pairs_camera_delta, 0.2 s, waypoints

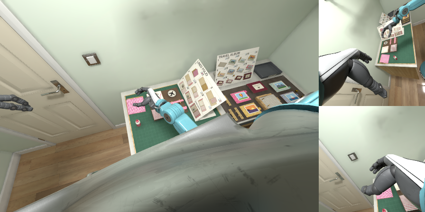R -115 -39 608, -89 15 42, 9 -86 49, 56, tips 15 12 124, 21 82 125, 4 82 125. L -442 48 350, 0 50 86, -51 75 -43, 96, tips 15 12 123, 21 -106 124, 4 -106 125. Base. Camera 932, -1 -50 -86

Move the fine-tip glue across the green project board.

R: position x=-6 y=+0 z=+1 rotation rx=+0.0 ry=+0.3 rz=-0.1 thumb thumb_x=-1 thumb_y=+0 thumb_z=+0 index index_x=+0 index_y=+0 index_z=+0 middle middle_x=+0 middle_y=+0 middle_z=+1 | L: position x=-7 y=+1 z=+3 rotation rx=+0.0 ry=+0.3 rz=-0.2 thumb thumb_x=+0 thumb_y=+0 thumb_z=+0 index index_x=+0 index_y=+0 index_z=+0 middle middle_x=+0 middle_y=+0 middle_z=+0 | base forward=+7 left=+30 turn_left=-4.9
